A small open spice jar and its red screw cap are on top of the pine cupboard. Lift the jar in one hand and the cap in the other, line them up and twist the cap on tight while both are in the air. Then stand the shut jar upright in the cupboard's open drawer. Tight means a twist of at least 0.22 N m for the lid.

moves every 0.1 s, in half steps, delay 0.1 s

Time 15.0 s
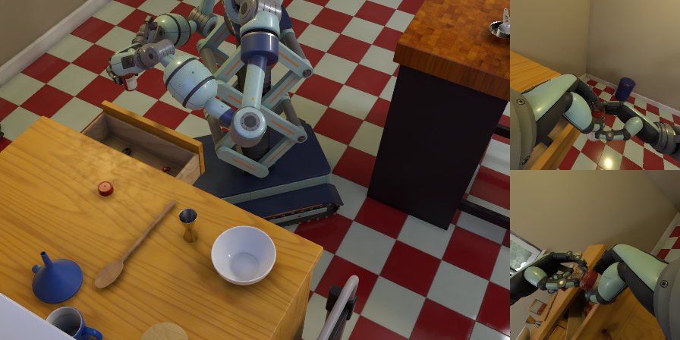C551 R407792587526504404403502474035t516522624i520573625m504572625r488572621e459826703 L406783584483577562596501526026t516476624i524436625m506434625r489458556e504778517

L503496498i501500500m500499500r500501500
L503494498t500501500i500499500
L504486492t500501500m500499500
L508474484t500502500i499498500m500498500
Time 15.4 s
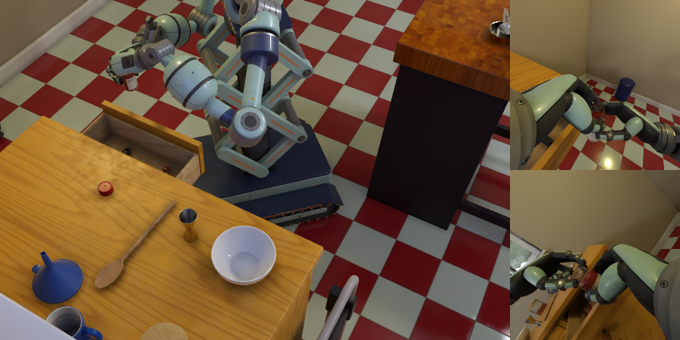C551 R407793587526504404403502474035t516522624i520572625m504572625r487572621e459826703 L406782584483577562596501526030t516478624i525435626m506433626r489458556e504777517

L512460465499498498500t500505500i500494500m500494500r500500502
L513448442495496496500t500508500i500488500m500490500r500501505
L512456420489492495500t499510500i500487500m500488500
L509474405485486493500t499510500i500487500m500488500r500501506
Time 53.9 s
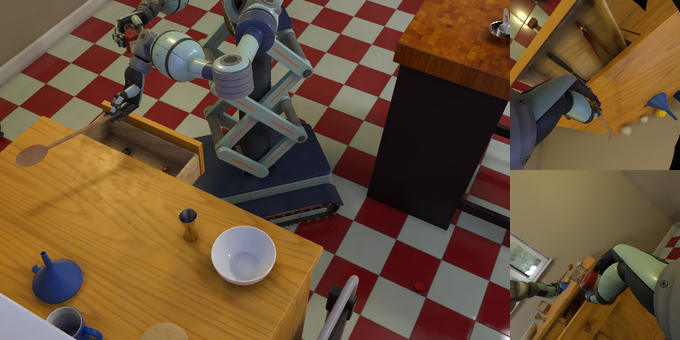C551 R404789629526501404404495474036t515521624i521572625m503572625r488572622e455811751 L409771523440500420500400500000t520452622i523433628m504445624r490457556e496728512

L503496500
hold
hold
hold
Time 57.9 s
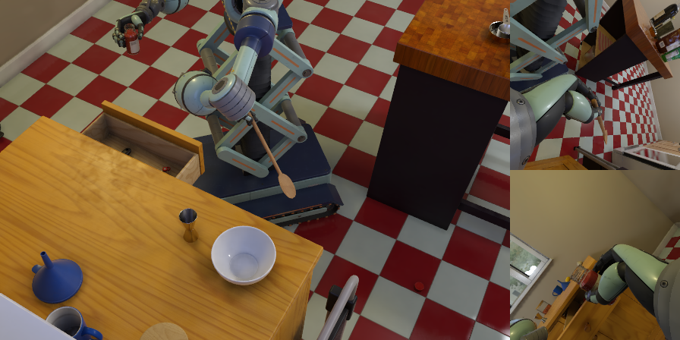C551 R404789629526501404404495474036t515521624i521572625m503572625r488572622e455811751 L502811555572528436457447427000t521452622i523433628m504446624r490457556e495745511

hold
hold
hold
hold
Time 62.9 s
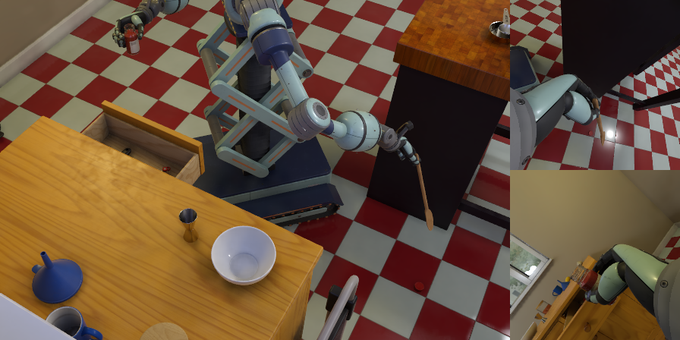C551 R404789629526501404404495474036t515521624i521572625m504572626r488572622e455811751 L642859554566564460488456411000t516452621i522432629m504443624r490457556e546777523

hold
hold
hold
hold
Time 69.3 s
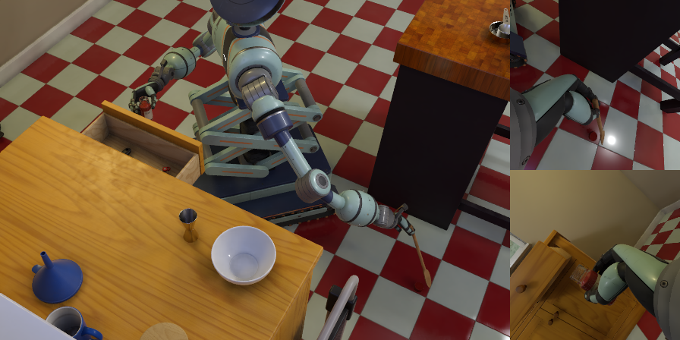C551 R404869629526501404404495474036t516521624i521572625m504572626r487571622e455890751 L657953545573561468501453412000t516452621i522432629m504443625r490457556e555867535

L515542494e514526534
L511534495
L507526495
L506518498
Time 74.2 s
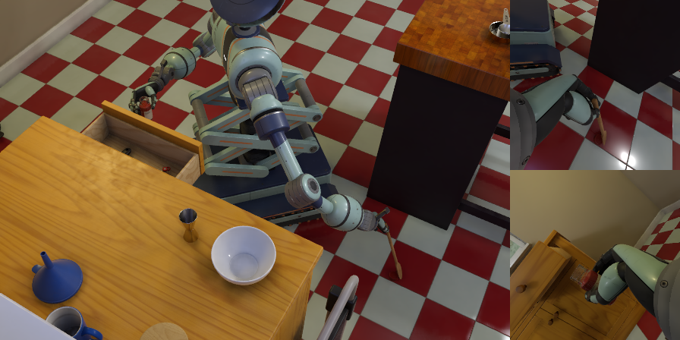C551 R404869629526501404404495474036t515521624i521572625m504572626r487572622e455890751 L634958552568572484518463409000t516452621i522432629m504443625r490457556e546863527

L458498503504498502500
L458498503504498502500
L458496503504498502500
L458494503
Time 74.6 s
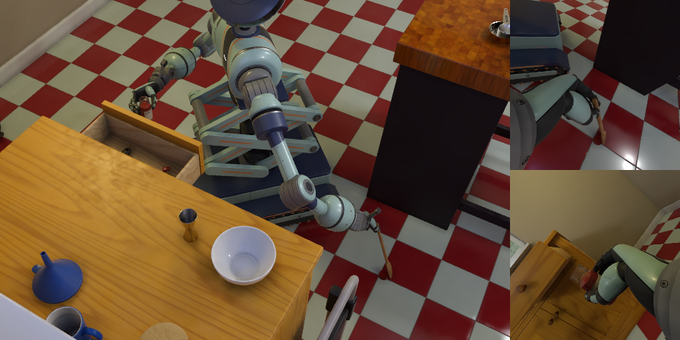C551 R404869629526501404404495474036t515521624i521572625m504572626r487572622e455890751 L625957552567573486519465408000t516452621i522432629m504443625r490457556e541859523

L457498506504500502500
L461498504504500502500
L464498504504498502500
L471498504
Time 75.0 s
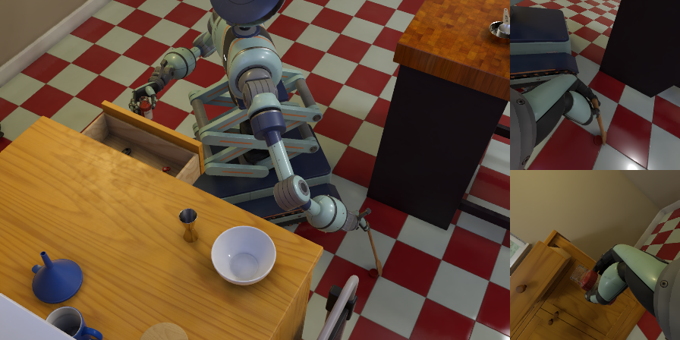C551 R404869629526501404404495474036t515521624i521572625m504572626r487572622e455890751 L615956553566574488520468407000t516452621i522432629m504443625r490457556e536855519

L481498504
L490500503
hold
L500500503501500502500
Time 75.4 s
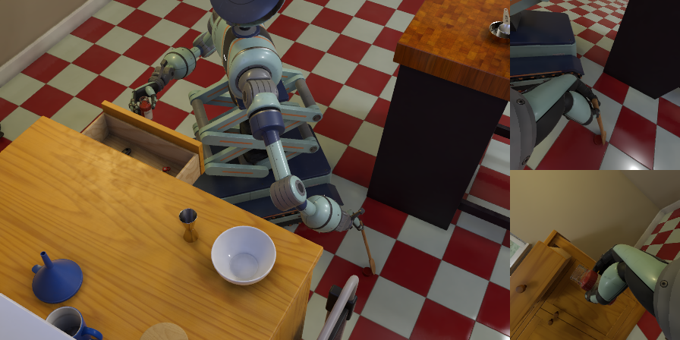C551 R404869629526500404404495474036t515521624i521572625m504572626r487572622e455890751 L610956553566575489521469407000t516452621i522432629m504443625r490457556e534853518

L500500503
hold
hold
Rt501523494i499490498r501496499 L500500503500500503500
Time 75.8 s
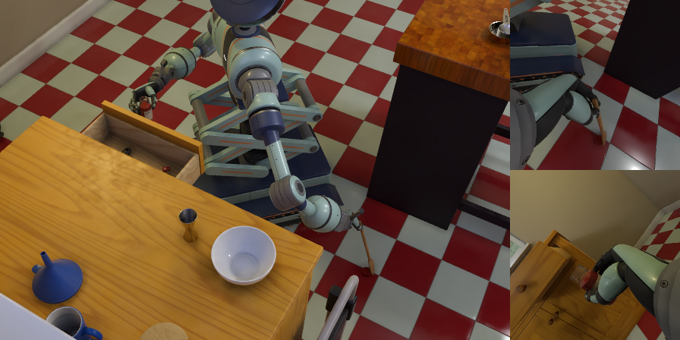C551 R404869629526500404404495474036t515521624i521572625m504572626r487572622e455890751 L609956553565575490521470407000t516452621i522432629m504443625r490457556e534853518

L495498503501498504500
L485496506498496504500
L475498510496494505500
L468500513496494505500
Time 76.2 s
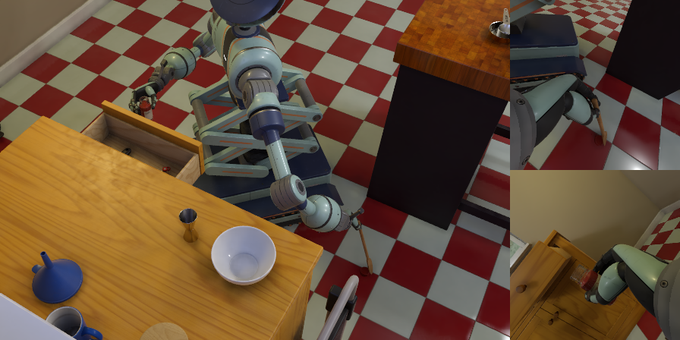C551 R404869629526501404404495474036t515521624i520572625m504572626r488572622e455890751 L607955554564577491523470408000t516452621i522432629m504443625r490457556e534851517

L464500516496494505500
L460498516499498506500
L461498518499500506500
L461500518
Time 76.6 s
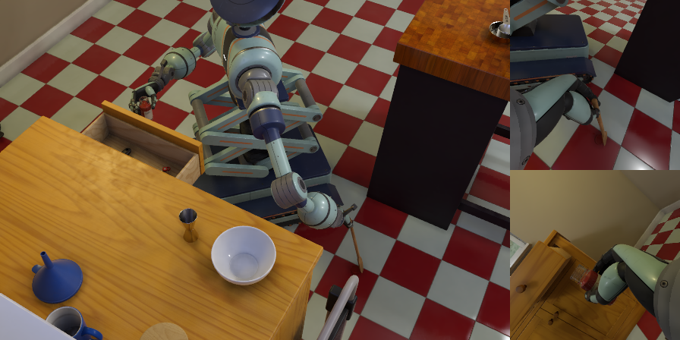C551 R404869629526501404404495474036t515521624i520572625m504572626r488572622e455890751 L599955556561579491527469409000t516452621i522432629m504443625r490457556e534846515

L463500517498500504500
L466500514
L473500514500500503500
L482502513
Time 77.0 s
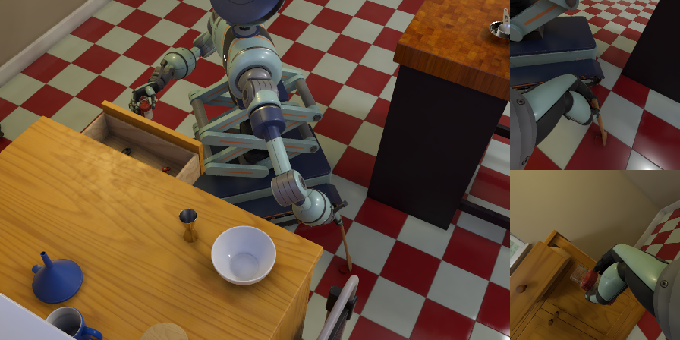C551 R404869629526500404404495474036t515521624i520572625m504572626r488572622e455890751 L590955559559580490528468409000t516452621i522432629m504443625r490457556e534842514

L494500509
L499500508
L500502507500500503500
hold
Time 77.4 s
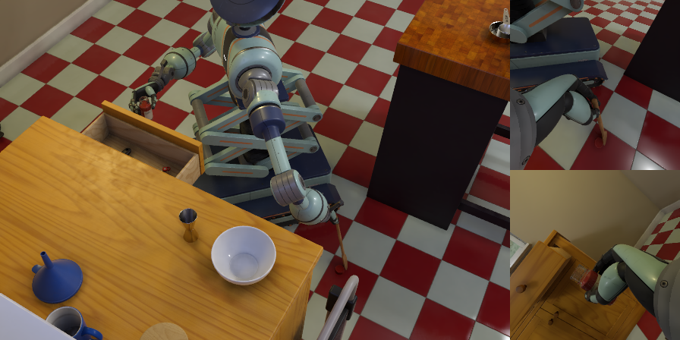C551 R404869629526500404404495474036t515521624i520572625m504572626r488572622e455890751 L586955560558581490528468409000t516452620i522432629m504443625r490457556e533841514

hold
hold
hold
L509500506
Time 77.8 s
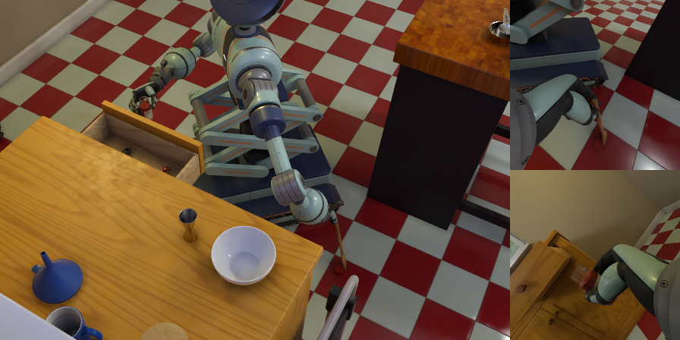C551 R404869629526500404404495474036t515521624i520572625m504572626r488572622e455890751 L586955560557581490528469409000t516452620i522432629m504443625r490457556e534841514

L515500504498502501500
L521500502498506501500
L523500498498508501500
L515500494500512500500
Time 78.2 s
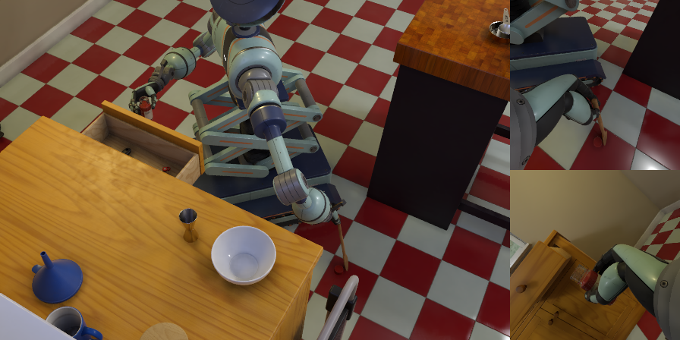C551 R404869629526500404404495474036t515521624i520572625m504572626r488572622e455890751 L589955559557581488526468409000t516452620i522432629m504443625r490457556e536841514

L509500491502518499500
L497504492502516499500
L488502501500510497500
L481502508
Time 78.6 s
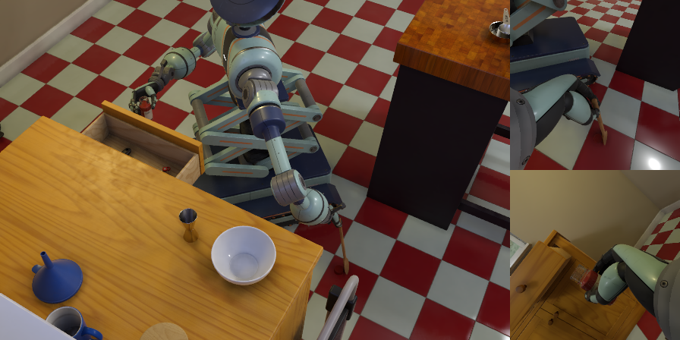C551 R404869629526501404404495474036t515521624i520572625m504572626r488572622e455890751 L589955556556581483516469406000t516452620i522432629m504443625r490457556e534841514

L482500513500502500500
L479500515
L470502517e499492498
L463502517e507488500
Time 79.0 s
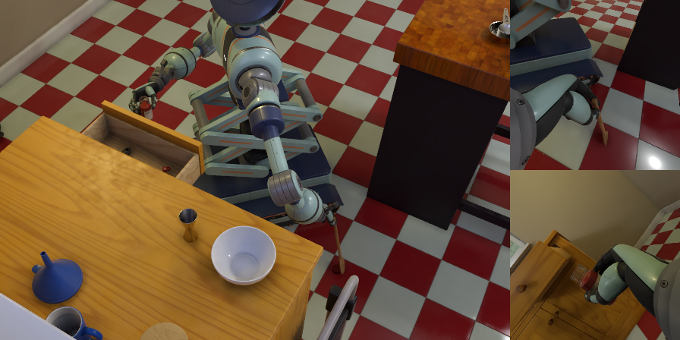C551 R404869629526500404404495474036t515521624i520572625m504572626r488572622e455890751 L583955557556581482514469406000t515452620i522432629m504443625r490457556e531841513

L462500520501500502500
L460500519500500503500
L460498516
L461498518498500501500e507492500
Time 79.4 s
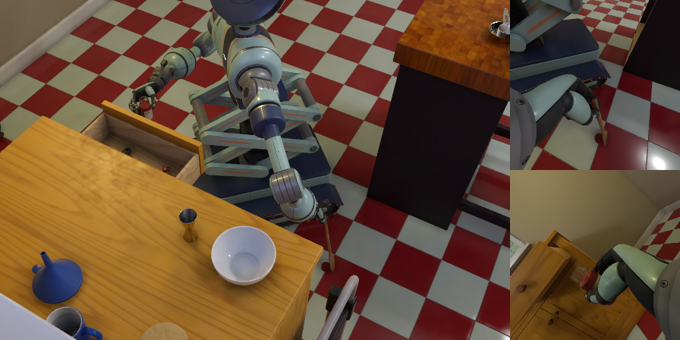C551 R404869629526501404404495474036t515521624i520572625m504572626r488572622e455890751 L574955561555581482514469406000t516452620i522432629m504443625r490457556e532839513

L460500516e507494500
L464500516498502501500e502496499
L468500513
L478500511
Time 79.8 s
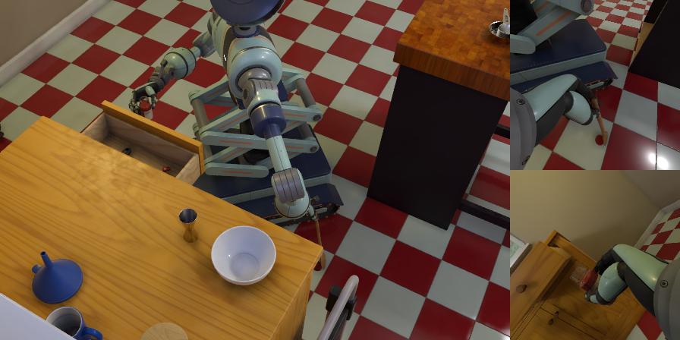C551 R404869629526500404404495474036t515521624i520572625m504572626r488572622e455890751 L565955564554582481514469406000t516452620i522432629m504443625r490457556e533838513

L486500508
L493500505
L498500504
L500500503
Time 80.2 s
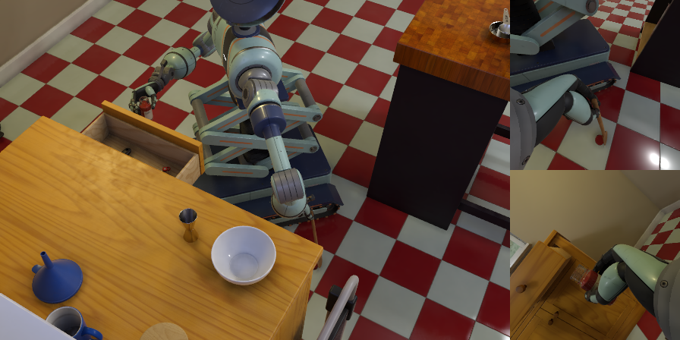C551 R404869629526500404404495474036t515521624i520572625m504572626r488572622e455890751 L562955565554582481514469406000t516452620i522432629m504443625r490457556e533838513

hold
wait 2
R503494500 L501496502
R503488500e490488497 L501490502e500488500
R503482500e490480497 L501484502e500482500
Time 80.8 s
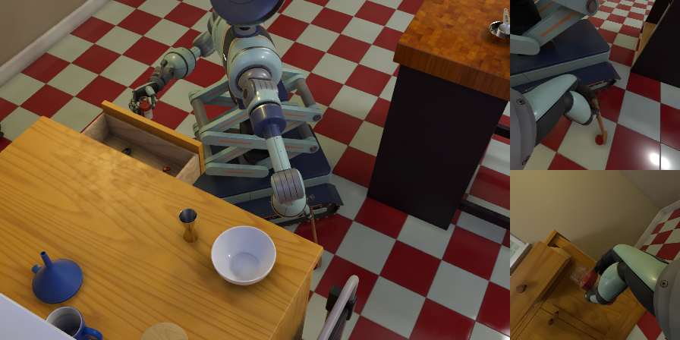C551 R404869629526501404404495474036t515521624i520572625m504572626r488572622e455890751 L562955565554582481514469406000t516452620i522432629m504443625r490457556e533838513

R503476500e489474498 L502478503e497478500
R502472499t500523494i501490499r500496499e489468498 L501474504e497472500
R502464499e488462497 L501466502e497466500
R503458500e489458498 L504460502e499458498
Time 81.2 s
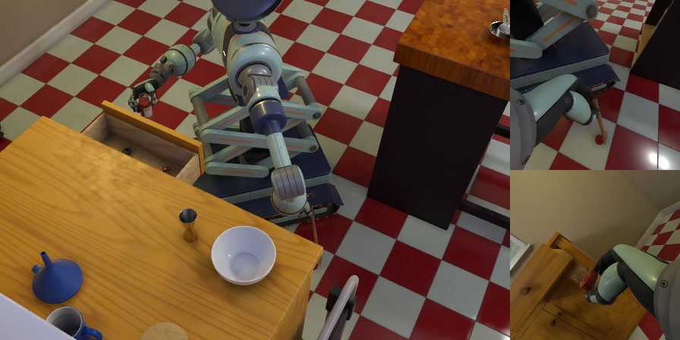C551 R404864629526501404404495474036t515521624i520572625m504572626r488572622e455885751 L562950565554582481514469406000t516452620i522432629m504443625r490457556e533833513

R503452500e489458495 L501456502e502454499
R503446500e488458494 L502448503e502448499
R503450500e489458495 L501452502e500452497
R503454500e488458497 L500456503e499456498
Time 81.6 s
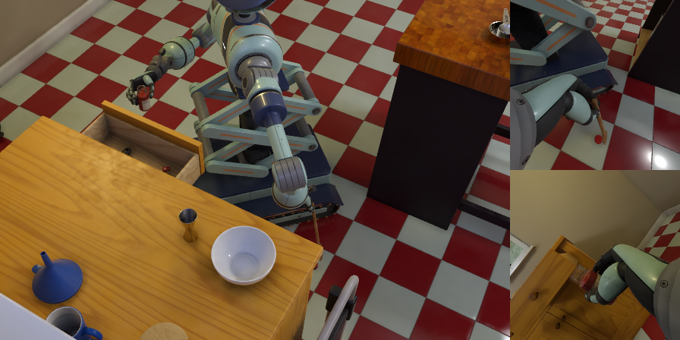C551 R404854629526501404404495474036t515521624i521572626m504572626r488572622e455877751 L562940565554582481514469406000t516452620i522432629m504443625r490457556e534823513

R503460500e489458498 L502462503e497462500
R503460500e489456498 L502464503e497462500
R503458500e489454498 L501462502e497460500
R504456499e488454497 L501458502e497458500
